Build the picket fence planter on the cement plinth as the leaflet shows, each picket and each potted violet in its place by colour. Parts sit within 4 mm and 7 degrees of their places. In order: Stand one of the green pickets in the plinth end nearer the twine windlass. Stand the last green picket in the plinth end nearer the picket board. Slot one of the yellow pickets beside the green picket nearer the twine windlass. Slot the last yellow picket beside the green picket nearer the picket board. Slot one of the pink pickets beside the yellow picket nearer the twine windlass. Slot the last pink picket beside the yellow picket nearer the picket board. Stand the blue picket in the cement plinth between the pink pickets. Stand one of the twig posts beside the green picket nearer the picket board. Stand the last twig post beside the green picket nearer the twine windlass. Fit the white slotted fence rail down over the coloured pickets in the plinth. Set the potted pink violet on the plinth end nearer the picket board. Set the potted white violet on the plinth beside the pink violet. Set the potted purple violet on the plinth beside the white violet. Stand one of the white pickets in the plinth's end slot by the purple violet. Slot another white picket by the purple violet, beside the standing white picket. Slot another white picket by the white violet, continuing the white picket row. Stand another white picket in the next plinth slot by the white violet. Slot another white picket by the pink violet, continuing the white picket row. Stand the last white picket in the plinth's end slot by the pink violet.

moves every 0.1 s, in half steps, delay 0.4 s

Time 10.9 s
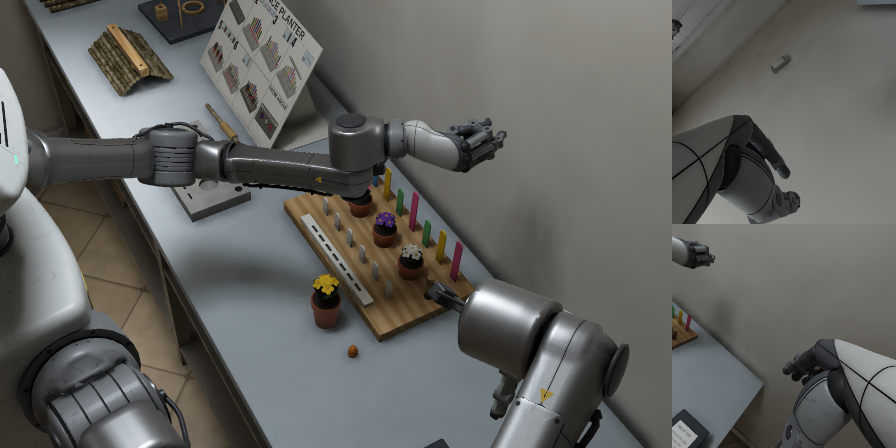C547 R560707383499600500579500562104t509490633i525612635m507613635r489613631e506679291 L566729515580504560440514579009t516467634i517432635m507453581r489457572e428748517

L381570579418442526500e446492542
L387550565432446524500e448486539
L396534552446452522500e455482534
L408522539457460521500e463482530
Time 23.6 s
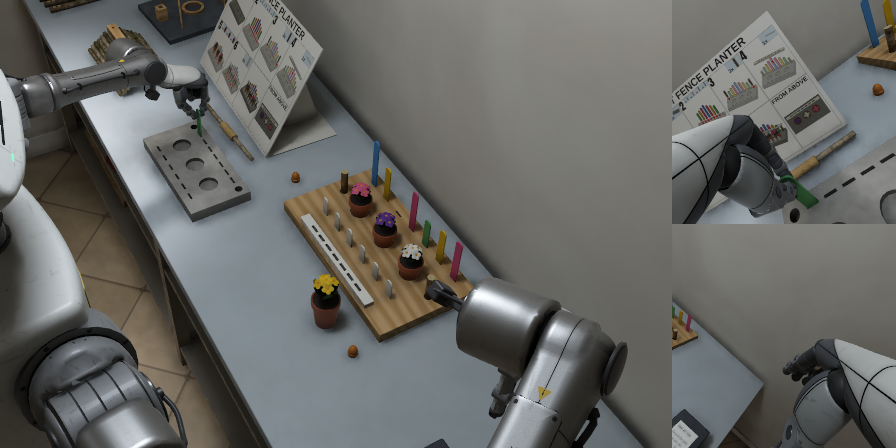C547 R560707383500600500579500562104t509490633i525612635m507613635r489613631e506679291 L422812625510599507417512446000t517457633i518440635m507451567r489453560e349742539

L509436492t500502500m500501507r500501506
L524422481i500501500m500500506
L547430467m500500505r500501503
L570454453
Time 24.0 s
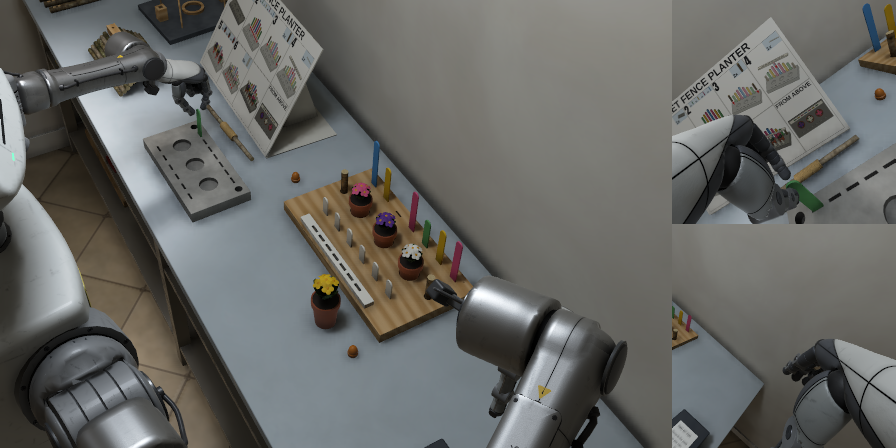C547 R560707383500600500579500562104t509490633i525612635m507613635r489613631e506679291 L422807625509599507417512446007t516465634i517432635m507452571r489455564e347740539

L585476443497502500500m500500502
L591490438m500500501r500500501
L591496438
L591500438501502498500
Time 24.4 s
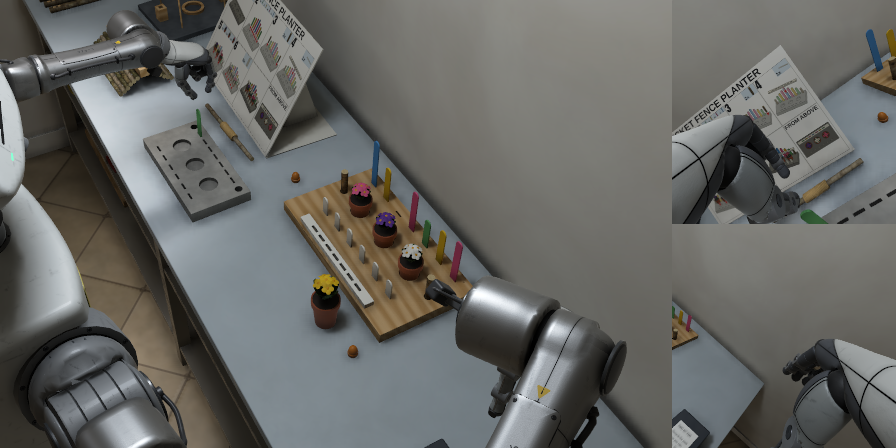C547 R560707383500600500579500562104t509490633i525612635m507613635r489613631e506679291 L428793622509599507417512446009t516467634i517431635m507453579r489456570e343734541

L590498440
L588498439500502500500
L588498439
L590498440
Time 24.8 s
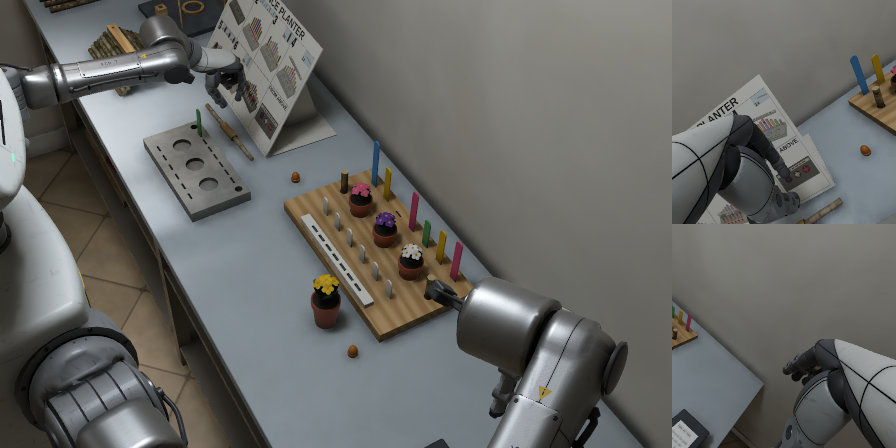C547 R560707383500600500579500562104t509490633i525612635m507613635r489613631e506679291 L447790609509599506416511446009t516467634i517432635m507453580r489456571e350739541

L590498440
L590498440500502500500
L588498439
L588498439
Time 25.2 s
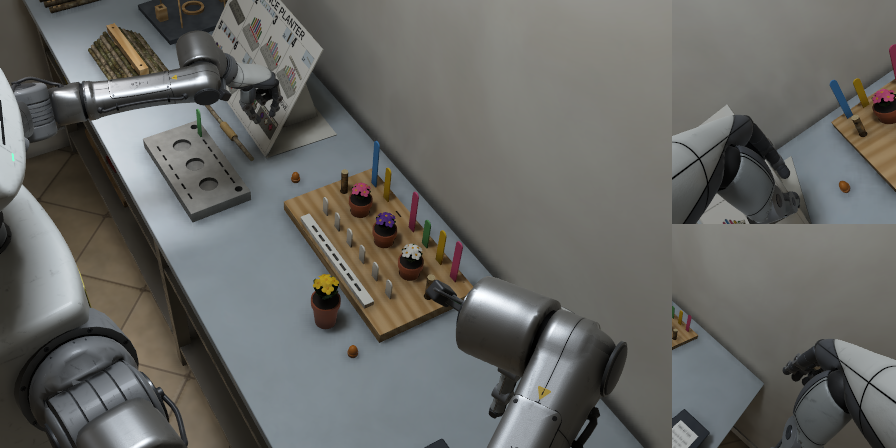C547 R560707383500600500579500562104t509490633i525612635m507613635r489613631e506679291 L467790596509599506416511447009t516467634i517432635m507453580r489456571e362745540

L590498440500502500500e579508484
L589498441
L589498441
L587498440
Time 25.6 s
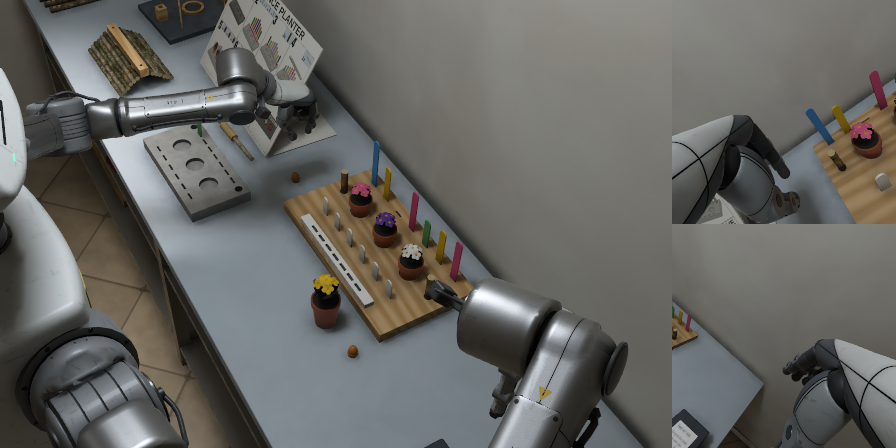C547 R560707383500600500579500562104t509490633i525612635m507613635r489613631e506679291 L487790583509599506415511448009t516467634i517432635m507453580r489456571e378750537

L587498440501502498500
L587498440
L587498440
L587498440
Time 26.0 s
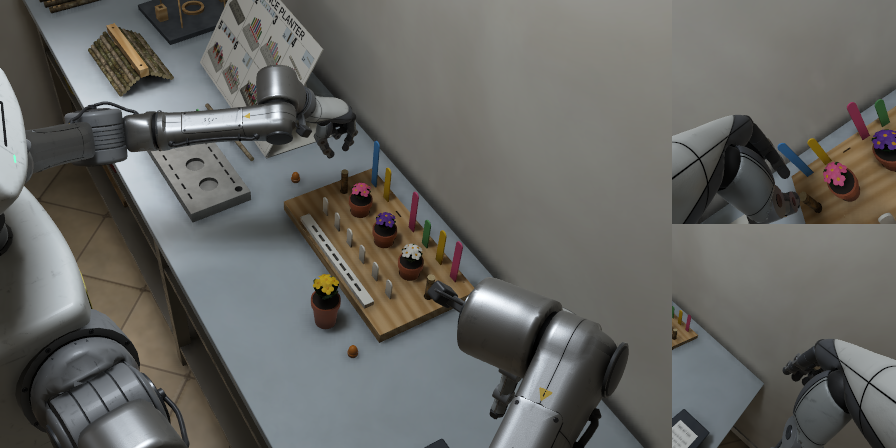C547 R560707383500600500579500562104t509490633i525612635m507613635r489613631e506680291 L507790570508599506415510448009t516467634i517432635m507453580r489456571e395752533

L589498441498502499500
L587502440
L578516446
L562540457
